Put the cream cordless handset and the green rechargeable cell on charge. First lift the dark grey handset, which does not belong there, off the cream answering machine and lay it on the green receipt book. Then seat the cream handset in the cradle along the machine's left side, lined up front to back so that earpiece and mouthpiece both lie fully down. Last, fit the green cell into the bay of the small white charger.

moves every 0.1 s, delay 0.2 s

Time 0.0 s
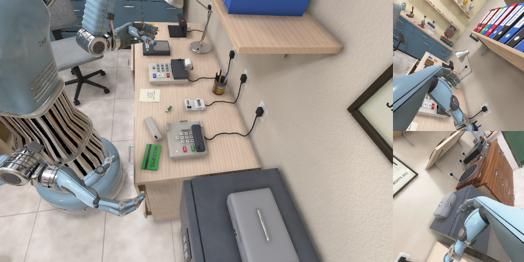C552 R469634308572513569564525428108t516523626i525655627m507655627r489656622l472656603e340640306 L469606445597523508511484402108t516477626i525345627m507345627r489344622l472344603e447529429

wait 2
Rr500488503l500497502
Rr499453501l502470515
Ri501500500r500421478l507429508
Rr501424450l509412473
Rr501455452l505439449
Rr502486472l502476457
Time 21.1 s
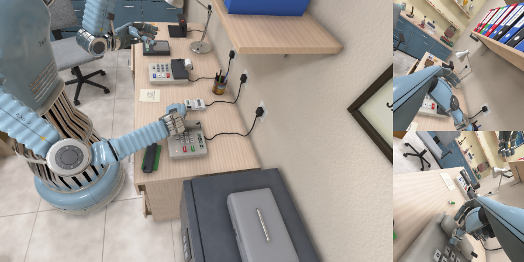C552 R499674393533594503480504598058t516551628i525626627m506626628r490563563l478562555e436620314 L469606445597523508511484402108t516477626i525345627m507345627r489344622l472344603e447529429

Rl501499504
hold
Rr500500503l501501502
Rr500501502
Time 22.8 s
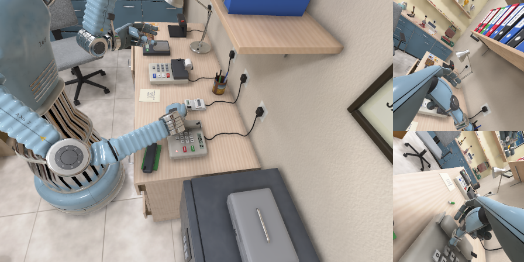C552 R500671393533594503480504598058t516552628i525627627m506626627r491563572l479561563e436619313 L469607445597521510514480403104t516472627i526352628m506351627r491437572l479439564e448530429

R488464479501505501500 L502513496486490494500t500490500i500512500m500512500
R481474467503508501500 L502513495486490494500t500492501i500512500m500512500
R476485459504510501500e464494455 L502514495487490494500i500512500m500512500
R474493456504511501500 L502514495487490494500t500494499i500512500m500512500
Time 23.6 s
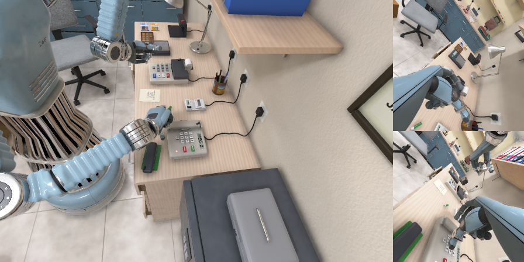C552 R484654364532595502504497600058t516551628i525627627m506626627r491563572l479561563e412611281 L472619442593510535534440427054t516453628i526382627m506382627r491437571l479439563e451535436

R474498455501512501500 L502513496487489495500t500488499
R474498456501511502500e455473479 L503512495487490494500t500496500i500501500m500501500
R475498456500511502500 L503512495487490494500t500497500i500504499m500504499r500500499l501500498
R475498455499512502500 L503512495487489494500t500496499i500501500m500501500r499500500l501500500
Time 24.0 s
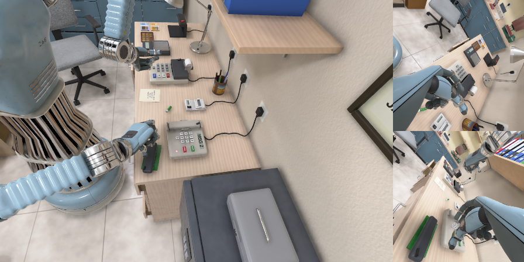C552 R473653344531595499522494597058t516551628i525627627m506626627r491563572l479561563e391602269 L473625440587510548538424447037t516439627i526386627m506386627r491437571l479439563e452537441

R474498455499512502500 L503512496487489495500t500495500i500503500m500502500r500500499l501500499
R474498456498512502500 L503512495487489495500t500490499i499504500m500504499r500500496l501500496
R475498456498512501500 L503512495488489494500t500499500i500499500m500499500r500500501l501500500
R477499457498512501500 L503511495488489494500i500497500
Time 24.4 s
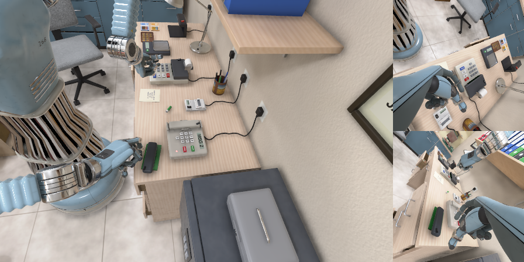C552 R462651324528596492539496592058t516551628i525627627m506626627r491563572l479561563e372588264 L474630439578513561538413470029t516434627i526390627m506389627r491437570l480439561e453540446

R478499460498510501500 L503511495487489495500t500503500l500500502
R481498465498507500500 L504511496487489495500l500500501
R484499470498505500500e475499505 L504511496488488495500
R487500476499503501500 L504511496488488495500e499504511
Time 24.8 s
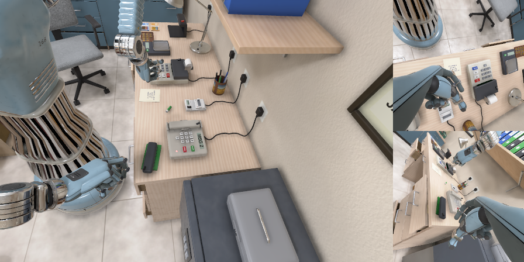C552 R453650307526596487552498585058t516551628i525627627m506626627r491563572l479561563e356584266 L475636437568518571533406493032t516435627i526387627m506387627r491437572l479439563e453542452

R491500483 L504511496487489495500l501500500e498503511
R495499491 L503510496487489495500
R498500497499501500500 L504510496488488495500
L504511496488488495500
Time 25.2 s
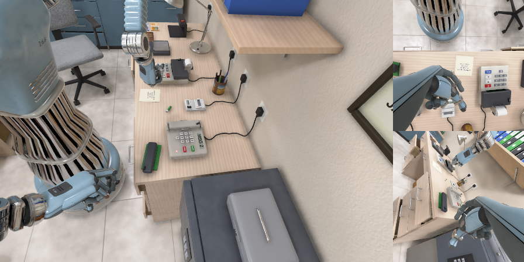C552 R449650299525596486554498584058t516551628i525627627m506626627r491563572l479561563e350585267 L476641435556527578524404516032t516435627i526387627m506387627r491437572l479439563e452544458

L504510496488488495500
L504510496488488496500
L504510496488488496500
L504510497488488496500
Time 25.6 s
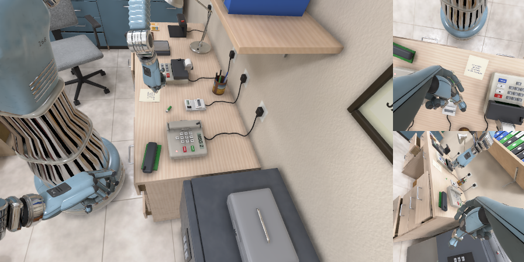C552 R449650299525596485555499584058t516551628i525627627m506626627r491563572l479561563e350584267 L477646434543538582512407536032t516435627i526387627m506387627r491437572l479439563e451547464

R500500500 L504509497488488495500
L504510497488488495500
L504510497488487496500
L504509497488487496500
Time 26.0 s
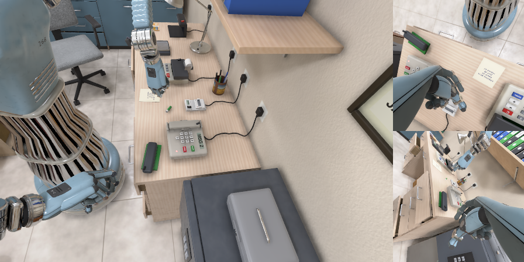C552 R449650299525596485555499584058t516551628i525627627m506626627r491563572l479561563e350584267 L479651432531550581496415553032t516435627i526387627m506387627r491437572l479439563e449551470

L504509497487488496500
L504509497487488496500
L504509498488488496500
L504509498488488496500e494508513
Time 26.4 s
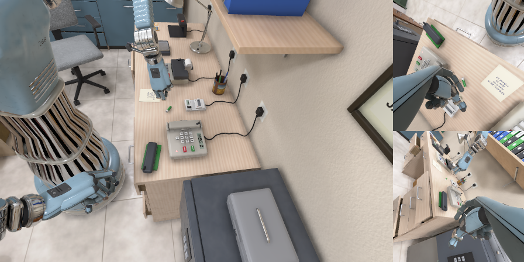C552 R449650299525596485555499584058t516551628i525627627m506626627r491563572l479561563e350584267 L480656430518563576480427565032t516435627i526387627m506387627r491437572l479439563e447555477

L504509498488487496500
L504509498488487497500
L504509498488488497500
L504509499488488496500
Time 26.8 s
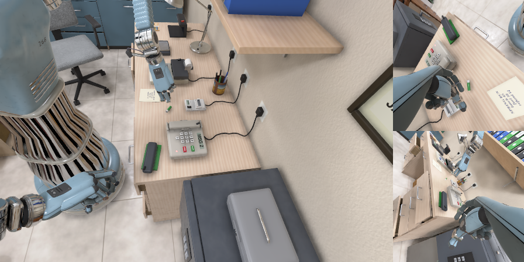C552 R449650299525596485555499584058t516551628i525627627m506626627r491563572l479561563e350584267 L482661429508575566462441571032t516435627i526387627m506387627r491437572l479439563e444560483

L503509499488487496500
L503509499487487497500
L503509499487488497500
L503508500488488497500
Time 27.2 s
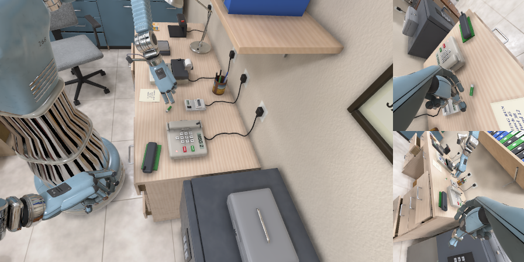C552 R449650299525596485555499584058t516551628i525627627m506626627r491563572l479561563e350584267 L483665428501585552445457572032t516435627i526387627m506387627r491437572l479439563e440566489

L503508500488488497500
L503509499487488497500
L503509499487487496500
L503509501488487496500
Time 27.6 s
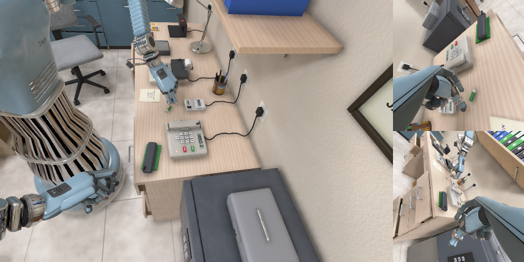C552 R449650299525596485555499584058t516551628i525627627m506626627r491563572l479561563e350584267 L484669426497594535430473567032t516435627i526387627m506387627r491437572l479439563e435575494

L502509500488488497500
L502509500487488497500
L502509500487488497500
L502509500487488497500e487523506
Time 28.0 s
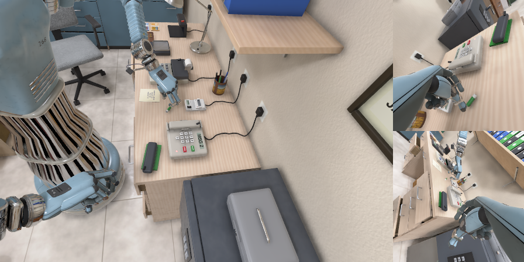C552 R449650299525596485555499584058t516551628i525627627m506626627r491563572l479561563e350584267 L485674426497599516417489555032t516435627i526387627m506387627r491437572l479439563e429585499

L502508500488489497500
L501505500493493498500
hold
L500500500500500500500
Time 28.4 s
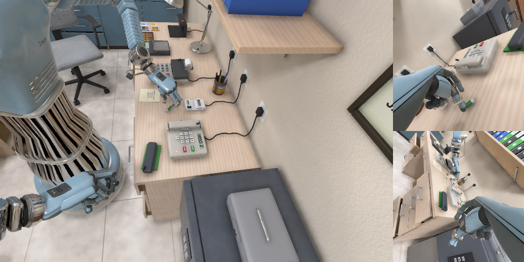C552 R449650299525596485555499584058t516551628i525627627m506626627r491563572l479561563e350584267 L486677425500600500410500543032t516435627i526387627m506387627r491437572l479439563e424593501

hold
L500502500
L499510500
L499517500
L500517500t500498500i500502500m500501500r500500499l501500499
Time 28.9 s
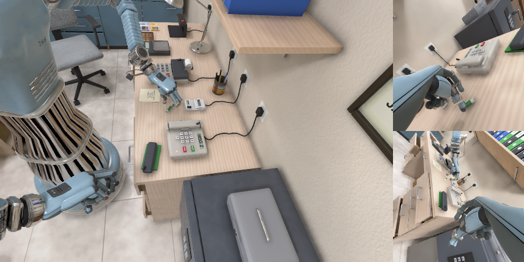C552 R449650299525596485555499584058t516551628i525627627m506626627r491563572l479561563e350584267 L487678425500600500410500543032t516435627i526387627m506387627r491437572l479439563e424595501

L500512500t500496499i500504500m500504500l501500500
L499507500t500497500i500502500m500502500l501500499
Lt500498500i500502500m500503500l501500500
Lt500497500m500501500l500500499
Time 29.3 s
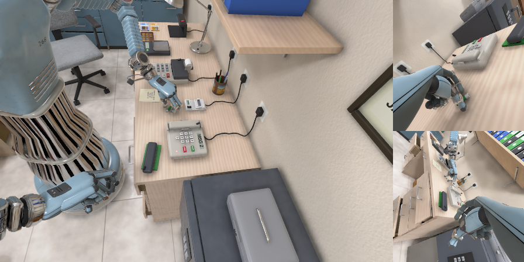C552 R449650299525596485555499584058t516551628i525627627m506626627r491563572l479561563e350584267 L486684425500600500410500543027t516433626i526389627m506389627r491437571l480439562e424599499

Lt500498501i500505500m500505500l500500501
Lt500495500
Li500505500m500505500
Li500505500m500505500l501500500
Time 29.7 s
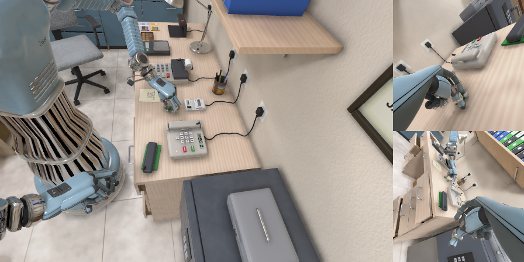C552 R449650299525596485555499584058t516551628i525627627m506626627r491563572l479561563e350584267 L486685425500600500410500543019t516429627i526393627m506393627r491437571l479439563e424599499

Li500505500m500505500
Li500505500m500504500
Lt500495499i500505500m500504500
Lt500494499i500505500m500504500
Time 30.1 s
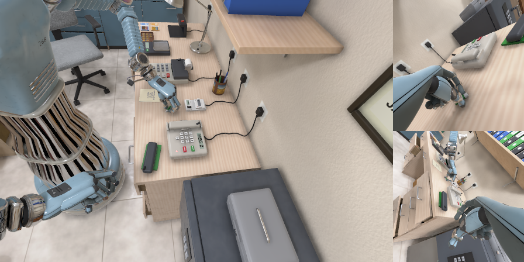C552 R449650299525596485555499584058t516551628i525627627m506626627r491563572l479561563e350584267 L486685425500600500410500543010t517425627i526399627m506399627r491437571l479439563e424599499

Lt500499500i500501500m500499500
Lt500497498i499501499m500501499l501500499
L500500500t500497498r500500497l501500497
Lt500496499i499502499r500500496
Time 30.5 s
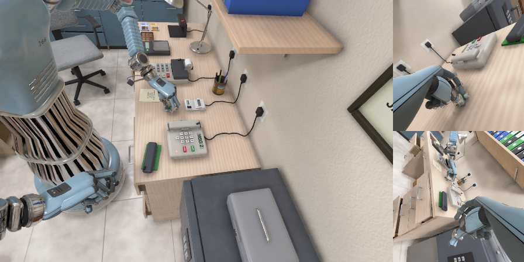C552 R449650299525596485555499584058t516551628i525627627m506626627r491563572l479561563e350584267 L486685425500600500410500543008t516424627i526401627m506399627r491437571l480439563e424599500

Li500503500m500502500l501500497
Lr499500497l500500497
Lr499499497
L500497500
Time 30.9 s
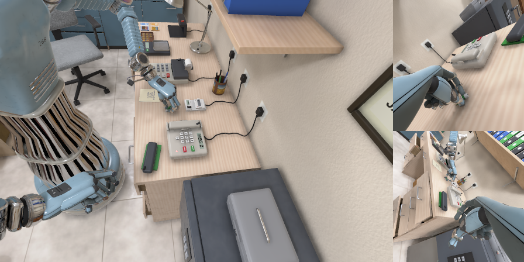C552 R449650299525596485555499584058t516551628i525627627m506626627r491563572l479561563e350584267 L486685425500600500410500543007t516423627i526401627m506400627r491437567l480439559e424599499

L500487500
L503477501500499499500
L511473504499494497500e502485503
L519476506498489496500
